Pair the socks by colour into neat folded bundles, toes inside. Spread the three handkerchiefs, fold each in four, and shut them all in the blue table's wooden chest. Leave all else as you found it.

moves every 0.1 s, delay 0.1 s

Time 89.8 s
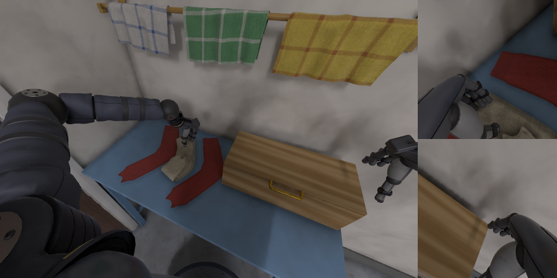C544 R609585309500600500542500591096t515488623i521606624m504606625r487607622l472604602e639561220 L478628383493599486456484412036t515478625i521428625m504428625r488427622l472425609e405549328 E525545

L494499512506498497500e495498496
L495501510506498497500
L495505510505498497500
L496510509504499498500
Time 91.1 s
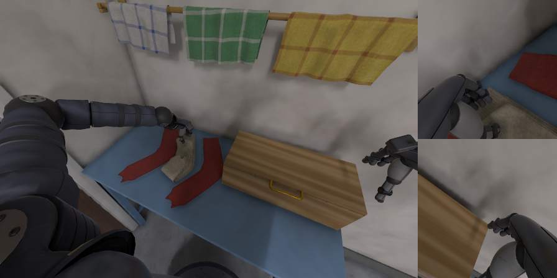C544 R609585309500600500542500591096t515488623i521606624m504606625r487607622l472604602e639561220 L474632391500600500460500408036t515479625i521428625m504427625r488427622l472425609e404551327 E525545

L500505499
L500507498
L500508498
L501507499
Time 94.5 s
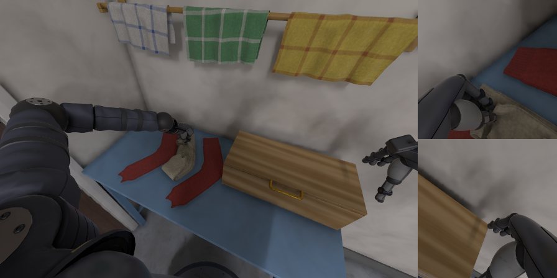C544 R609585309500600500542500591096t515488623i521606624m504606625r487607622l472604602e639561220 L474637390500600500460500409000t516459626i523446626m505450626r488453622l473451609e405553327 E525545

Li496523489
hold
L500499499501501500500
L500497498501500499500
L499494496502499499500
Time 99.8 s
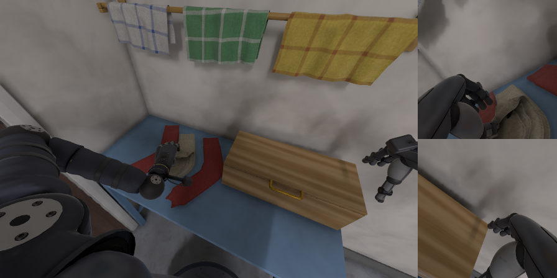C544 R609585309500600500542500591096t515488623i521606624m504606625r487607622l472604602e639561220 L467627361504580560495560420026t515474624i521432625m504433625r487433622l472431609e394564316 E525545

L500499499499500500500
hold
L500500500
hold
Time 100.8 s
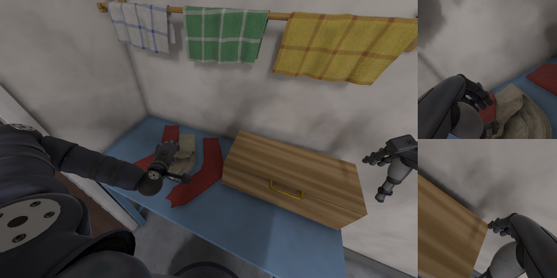C544 R609585309500600500542500591096t515488623i521606624m504606625r487607622l472604602e639561220 L467625361504585553493553415025t515473624i521433625m504433625r487433622l473431609e391560313 E525545

L501489504486504502500
L501492505485504502500
L501496507485503502500
L502498508486503502500
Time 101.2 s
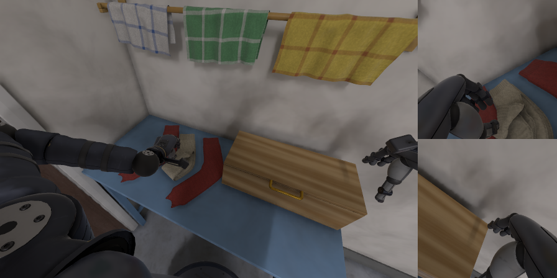C544 R609585309500600500542500591096t515488623i521606624m504606625r487607622l472604602e639561220 L468621362505595532486533406025t515473624i521433625m504433625r487433622l473431609e387555309 E525545

L503499509486503502500
L504499511485503503500
L505500513485503503500
L505500515485503503500e511494515
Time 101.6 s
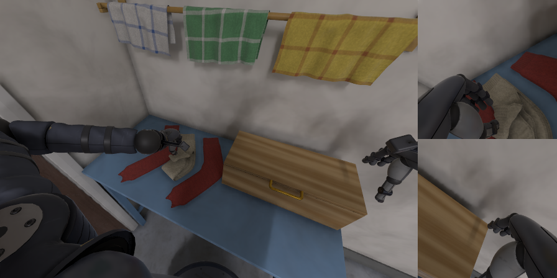C544 R609585309500600500542500591096t515488623i521606624m504606625r487607622l472604602e639561220 L469621365502599513482513403025t515473624i521433625m504433625r487433622l473431609e389553311 E525545

L505500516485503503500e514493517
L507499516486503503500e516495518
L506500513489502503500e516495517
L504500510492501502500e513498512
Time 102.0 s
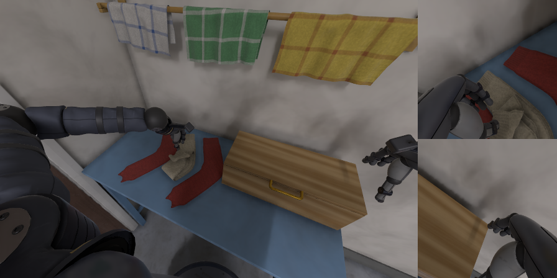C544 R609585309500600500542500591096t515488623i521606624m504606625r487607622l472604602e639561220 L472621372498599488477488404025t515473624i521433625m504433625r487433622l473431609e397550320 E525545

L502500505496501501500
hold
hold
L497500503499497500500t500497500i500503500m500503500r500505500l500504500
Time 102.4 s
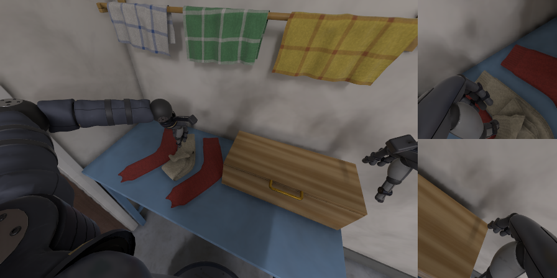C544 R609585309500600500542500591096t515488623i521606624m504606625r487607622l472604602e639561220 L472621374496598483476483405025t515473624i521433625m504433625r487433622l473431609e398551322 E525545

L494501508498493500500t500496500i500504500m500504500l500505500
L491502511497490501500t500496500i500504500r500506500l500505500
L489502513496489501500t500496500i500504500m500504500r500506500l500506500
L489503512497489500500t499497500i500504500m500504500r500505500l500506500
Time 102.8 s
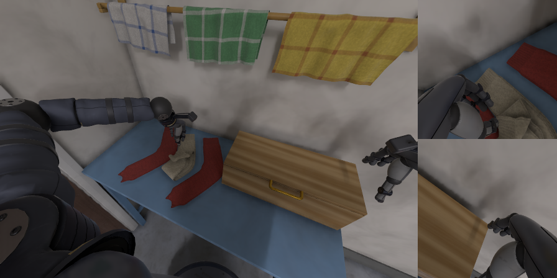C544 R609585309500600500542500591096t515488623i521606624m504606625r487607622l472604602e639561220 L469622377497598479487479403017t516469624i521437625m504437625r487439622l473436610e400551323 E525545

L490505510498489500500t499496500i500504500m500504500
L491506508498490501500t500496500i500504500m500504500
L493506506498491501500t500496500i500504500m500504500
L495507504499492500500t501493498i500504499m500501500
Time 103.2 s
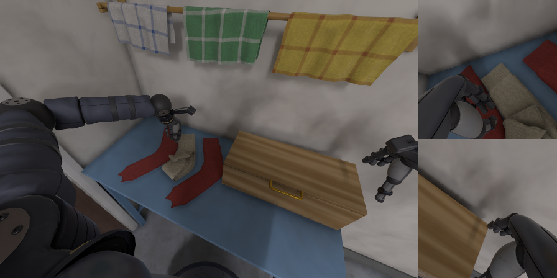C544 R609585309500600500542500591096t515488623i521606624m504606625r487607622l472604602e639561220 L465624382501597475503475403008t515465624i521442625m504442625r487443622l472441610e401551324 E525545

L496509502499493500500t500499500i500501500m500501500
L497512501500494500500t501493498i500503499m500501499
L498513500500495500500t499502501i500499500m500501500
L498512499500497500500t500496499i500502499m500501500
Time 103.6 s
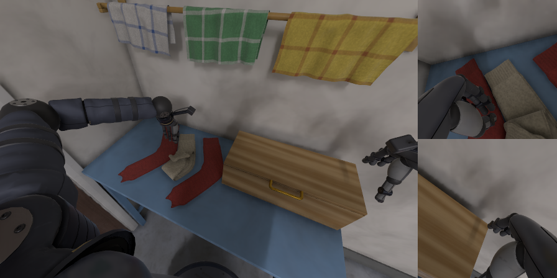C544 R609585309500600500542500591096t515488623i521606624m504606625r487607622l472604602e639561220 L464628382504597474513474404000t516459623i521445625m504443624r487443622l472441610e402553325 E525545

L499509499500498500500t499504501i500498501m500500501
L500505499t500497499i500501500m499500500
Lt500503501i500499501
hold
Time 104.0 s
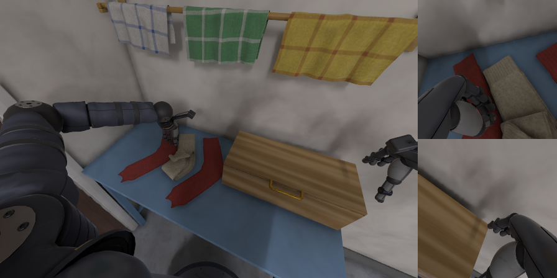C544 R609585309500600500542500591096t515488623i521606624m504606625r487607622l472604602e639561220 L463632382504596474515474405001t515460623i521444625m504444625r487443622l472441610e402554325 E525545

Lt500503501
hold
L500501497
L500502493501500500500
L501502489
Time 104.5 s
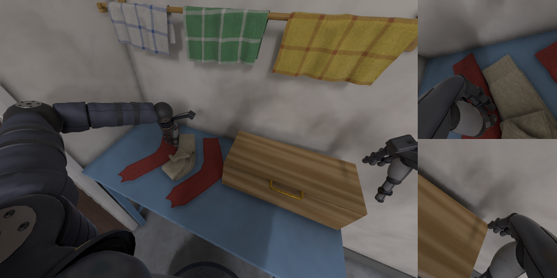C544 R609585309500600500542500591096t515488623i521606624m504606625r487607622l472604602e639561220 L463632381504597475515474405003t515462624i521444625m503444625r487443622l472441610e402554325 E525545

L501501486e496497497
L502501485
L502500485
L502500484
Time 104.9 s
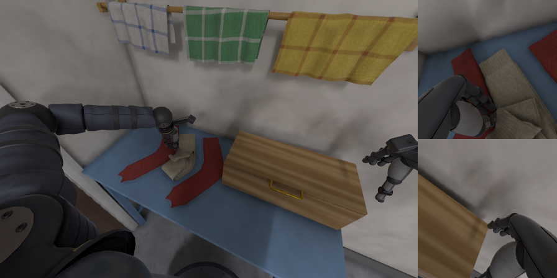C544 R609585309500600500542500591096t515488623i521606624m504606625r487607622l472604602e639561220 L464632374504597475515475404003t515462624i521444625m503444625r487443622l472441610e400553323 E525545

L502500484
L502500485
L502500485
L502500485
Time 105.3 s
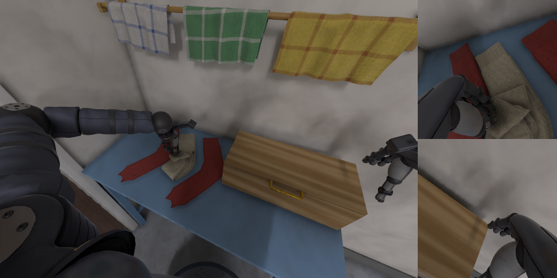C544 R609585309500600500542500591096t515488623i521606624m504606625r487607622l472604602e639561220 L465632368504597475515475404003t515462624i521444625m503444625r487443622l472441610e398553322 E525545

L501500485
L501500484
L502500484
L502500485500501501500
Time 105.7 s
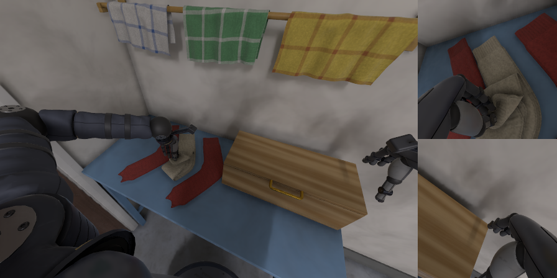C544 R609585309500600500542500591096t515488623i521606624m504606625r487607622l472604602e639561220 L466632361504597475515475404003t515462624i521444625m503444625r487443622l472441610e396554320 E525545

L502501485499502501500
L502501484499502500500
L501501484500502500500
L501501485500502500500
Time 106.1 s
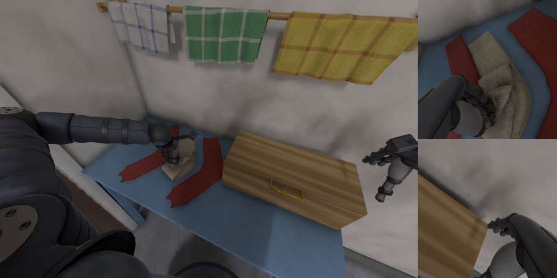C544 R609585309500600500542500591096t515488623i521606624m504606625r487607622l472604602e639561220 L467633354503597475513475404003t515462624i521444625m503444625r487443622l472441610e395554318 E525545

L501501485500502500500
L501498485501503500500
L501495485502503500500
L501492487504502500500
